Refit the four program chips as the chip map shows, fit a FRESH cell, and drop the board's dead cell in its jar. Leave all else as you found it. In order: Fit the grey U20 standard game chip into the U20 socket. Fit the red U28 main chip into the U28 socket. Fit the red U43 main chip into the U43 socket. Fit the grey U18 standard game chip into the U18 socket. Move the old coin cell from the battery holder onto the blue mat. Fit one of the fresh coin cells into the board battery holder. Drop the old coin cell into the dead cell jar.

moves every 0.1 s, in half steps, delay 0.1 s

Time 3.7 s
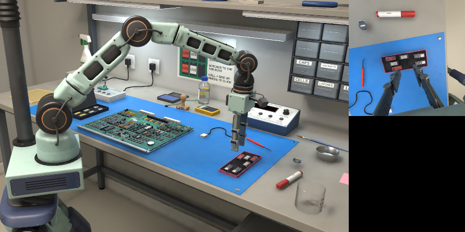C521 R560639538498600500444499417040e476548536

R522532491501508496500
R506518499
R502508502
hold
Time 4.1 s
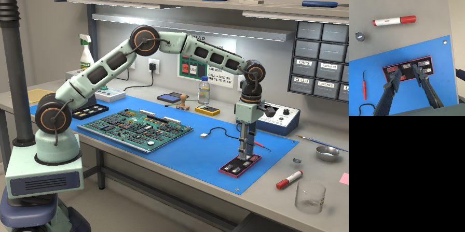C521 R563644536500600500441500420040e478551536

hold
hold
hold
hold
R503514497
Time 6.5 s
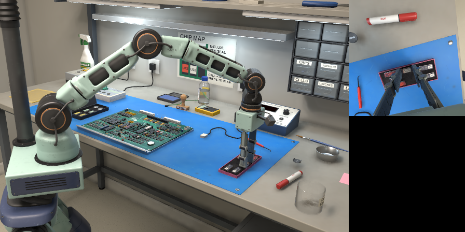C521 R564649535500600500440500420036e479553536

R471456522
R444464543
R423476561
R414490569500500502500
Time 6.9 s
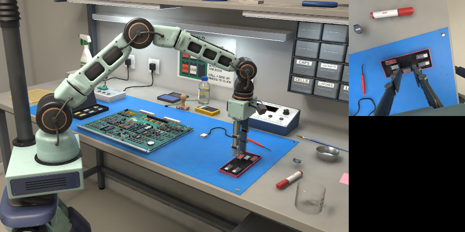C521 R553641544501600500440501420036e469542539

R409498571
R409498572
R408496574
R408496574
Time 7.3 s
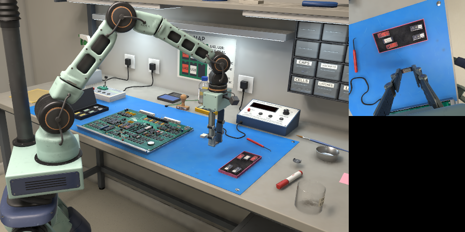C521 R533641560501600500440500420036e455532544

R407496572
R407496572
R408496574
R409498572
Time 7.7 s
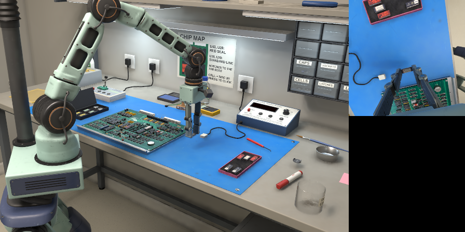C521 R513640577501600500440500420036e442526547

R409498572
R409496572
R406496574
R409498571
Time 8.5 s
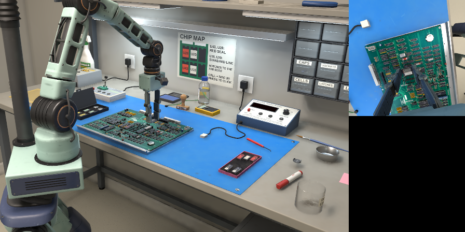C521 R474639608500600500441500420036e426522551

R456518535
R480524516
R497518503
R500508500
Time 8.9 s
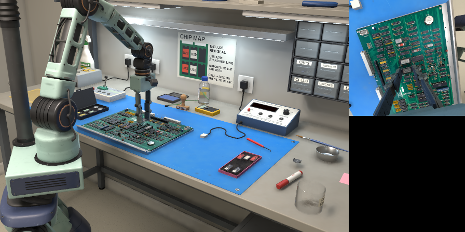C521 R468643613500600500441500420036e426523554

R500502498
hold
hold
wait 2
R501510496505502497500
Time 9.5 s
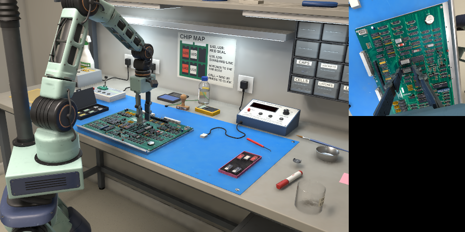C521 R468643613500600500441500420036e426523554

R501518494510502494500
R501520494510502494500
R501518496505502495500
R500512498
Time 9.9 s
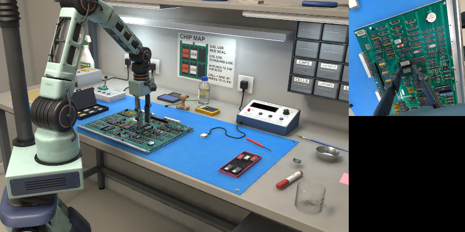C521 R469647612504600506440507421036e425523552

R500504500500500500510
R500500500500500500505
hold
hold
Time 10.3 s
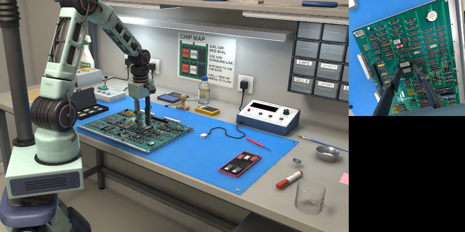C521 R469648612504600506439507421045e425523553

hold
R500496500497500503500
R500492500493500505500
R500492500492500507500
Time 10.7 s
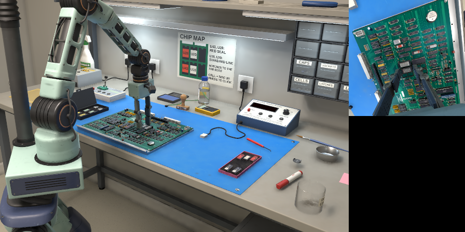C521 R469647612503600505439505421041e425523553

R500494500493500505500
R500496500
R498498500498500502500
hold
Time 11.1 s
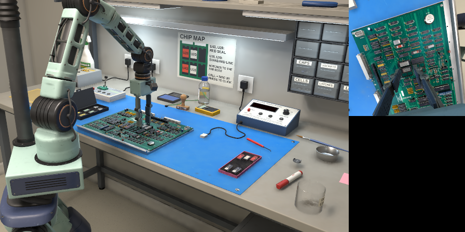C521 R468646612500600500439500421041e426524555

hold
hold
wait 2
R500500500500500500473
hold
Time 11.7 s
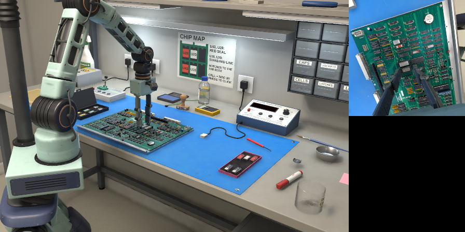C521 R468646612500600500439500421039e426524555

hold
hold
hold
hold
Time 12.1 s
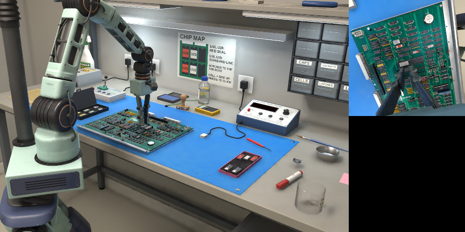C521 R468646612500600500439500421014e426524555

R502504500
R503512503
R503516505
R502512502
R500508500
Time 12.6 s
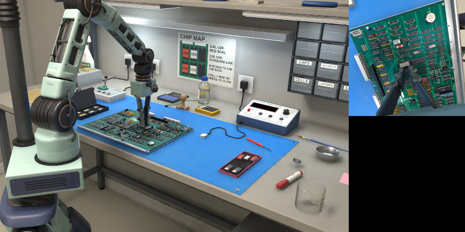C521 R469648612500600500439500421014e427525556

R500512500
R500516500
R500520500
hold
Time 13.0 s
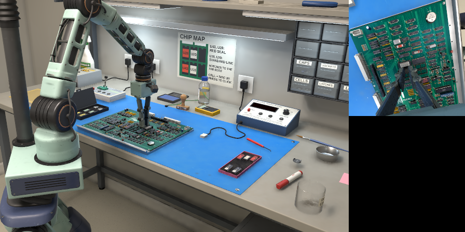C521 R469648612500600500439500421014e427525557

R500520500
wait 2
R500500500
R504480499
R526456485500500500503
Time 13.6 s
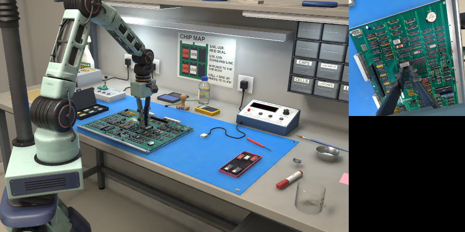C521 R469648612500600500439499421014e427525556

R550446468502500498505
R576468451
R594490442500500500504
R601502438
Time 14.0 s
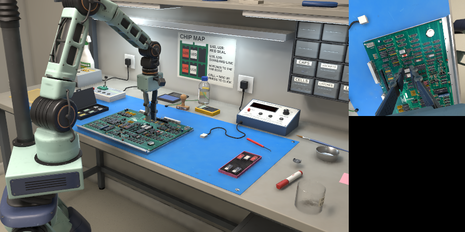C521 R481640604500600501439501421021e430523550

R602502436498500500503
R604500436
R604500436500500500503
R604502436
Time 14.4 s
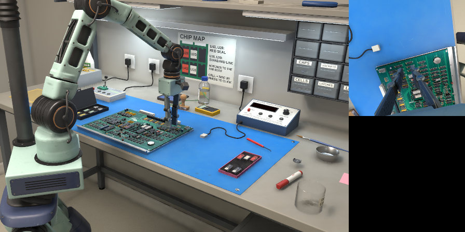C521 R504640590500600500439500421028e440526550

R602502436500500498504
R601500438498500498500
R601500438498500498503
R602502436
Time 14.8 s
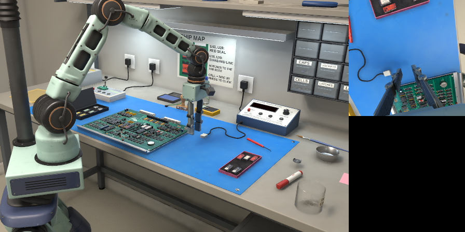C521 R526640576499600500439500421035e453533549

R602500436500500498503
R601500438
R601502438500500498503
R601502438
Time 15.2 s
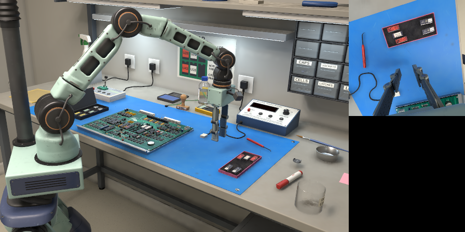C521 R548640562499600500439500420042e468543545

R601500438500502498503
R592506442
R580510450498500498500
R549520472
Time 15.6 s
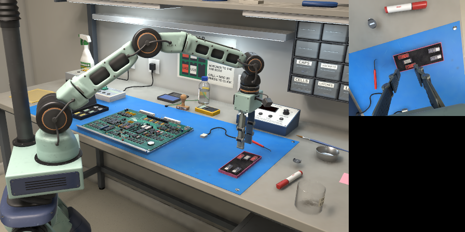C521 R568641548499600501439500421046e484560538

R521526490
R506518499
R504506501
hold
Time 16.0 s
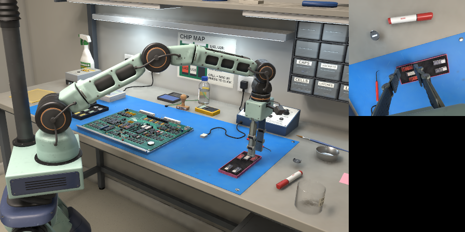C521 R573645545500600500439500421046e486564537

R500500502500500500500
hold
R500500500
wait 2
R500512500
R498522500
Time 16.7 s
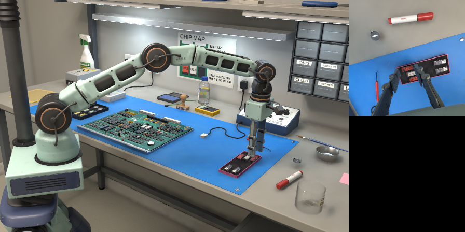C521 R573645545500600500439500421046e486564537

R498526500
R500520500
R500512500
hold
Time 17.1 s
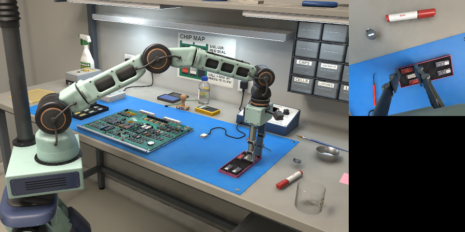C521 R573650545500600500439500421046e487565538

hold
R500500500500500500490
hold
hold
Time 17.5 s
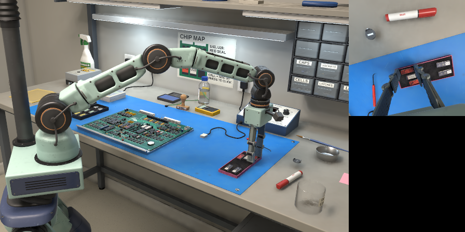C521 R573650545500600500439500421043e487565538

hold
hold
R500500500500500500493
R500500500500500500504
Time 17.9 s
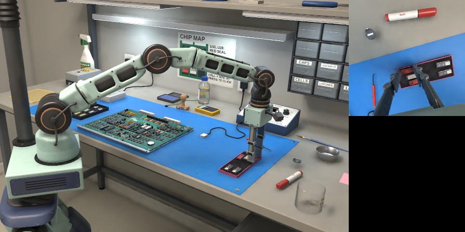C521 R573650545500600500439500421041e487565538

hold
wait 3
R500482500500498500500
R495464503500494500500
R470456518500476500500
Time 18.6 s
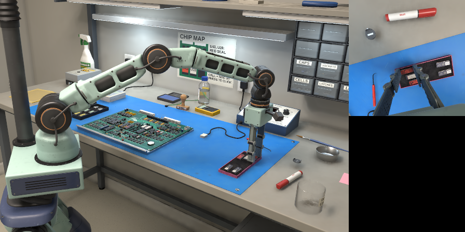C521 R573648545500600500440500420041e486563538

R443464537500454500500
R419476552498436500500
R410490558498426500500
R407498560500424502500e437436515
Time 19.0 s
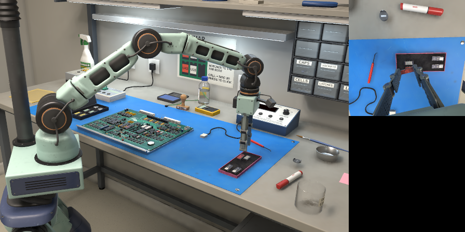C521 R559642554501600500474500403041e473546541

R405500559500422502500e441446510
R405500559500422502500
R405498559500422502500
R405498559500422502500
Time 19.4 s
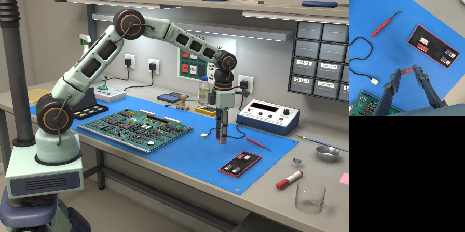C521 R539641568501600500533500405041e460535542

R405498559500422502500
R407498560500422500500
R405498559500422500500
R405498561500422502500
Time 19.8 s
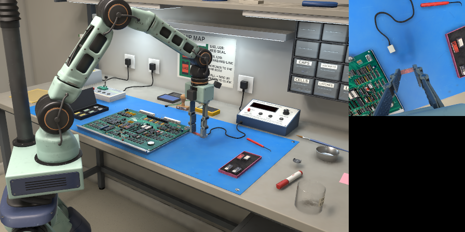C521 R519641581501600500581500441041e450528541

R407498560500424502500
R405498561500422502500
R405498559500424500500
R405498559500424500500
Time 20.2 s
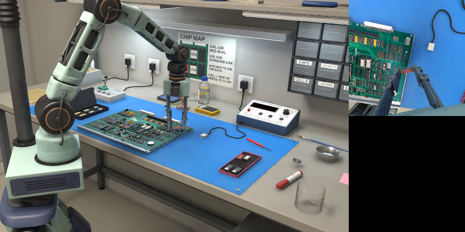C521 R498640595500600500600500496041e443525542

R405500559500422502500
R407498560500422502500
R410500558500424500500
R415504553500430500500
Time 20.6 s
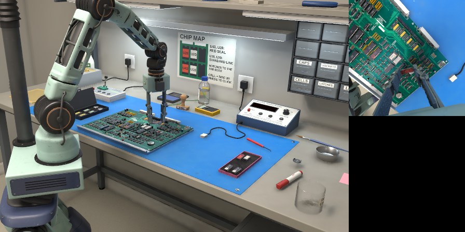C521 R478640608500600500585500552041e439524544

R429510546502442500500
R457520530502464502500
R481524510500486502500
R495518503
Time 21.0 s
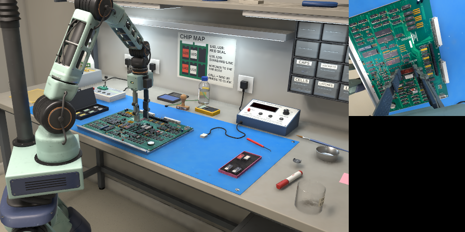C521 R465643616500600500561500579041e439525548

R500508500
R502502500502500500500
hold
hold
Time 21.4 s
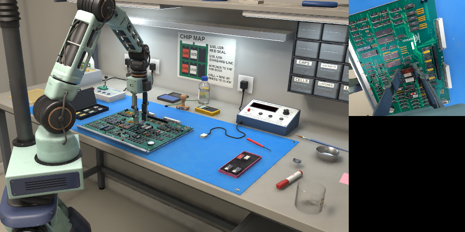C521 R465645617500600500560500580041e440526548

hold
hold
R500508498
R500514498
R500516500500502500500
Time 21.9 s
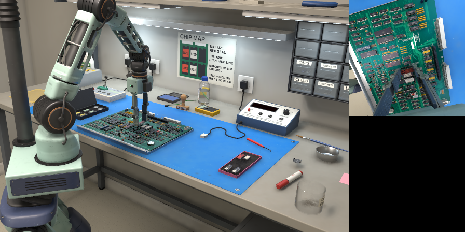C521 R465647616500600500560500580041e440526548

R500512500
hold
R500502500500500500510
R500500500500500500505
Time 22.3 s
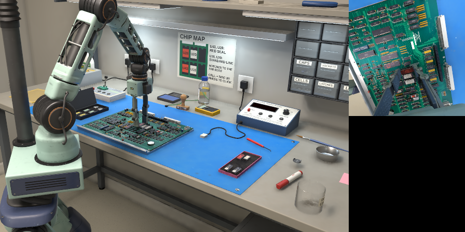C521 R465648616500600500561500579041e441526549

hold
hold
hold
R500494500
R500488500
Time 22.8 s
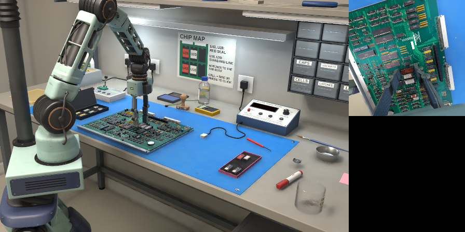C521 R465648616500600500561500579046e440526549

R500488500
hold
hold
hold
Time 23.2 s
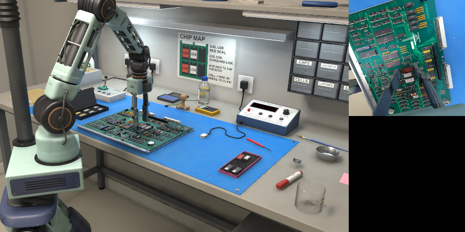C521 R465646616500600500561500579046e440526548

hold
hold
hold
R500500500500500500468
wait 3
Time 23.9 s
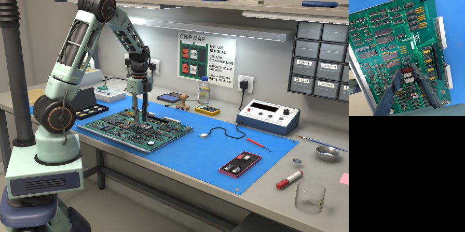C521 R465646616500600500561500579025e440526548

hold
hold
R500504500
R502512498
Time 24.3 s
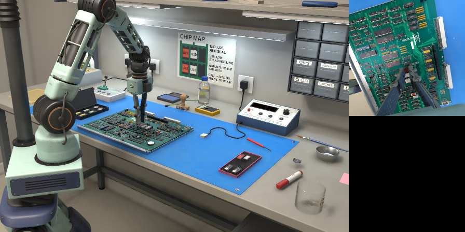C521 R465646616500600501561500579014e440526548

R503518497
R502516498
R500514498
R500518498
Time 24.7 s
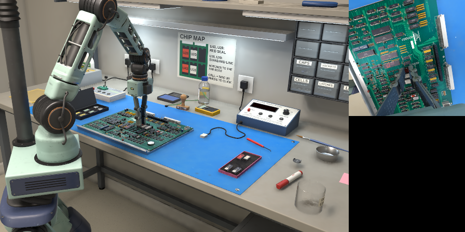C521 R465648616500600501561499580014e441526549

R500520498
hold
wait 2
R500498500
R505476497498500500503
